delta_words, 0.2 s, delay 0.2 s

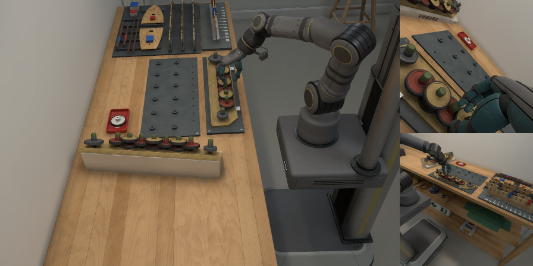R 75 778 1105, 0 100 0, -100 0 -2, 22, tips 13 22 104, 19 57 106, 5 57 105. Base. Camera 1673, -2 68 73, 100 4 0

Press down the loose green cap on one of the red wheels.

R right 1 down 19 tipaway 0 open 1t500500500i501500500m500500500 B500500500
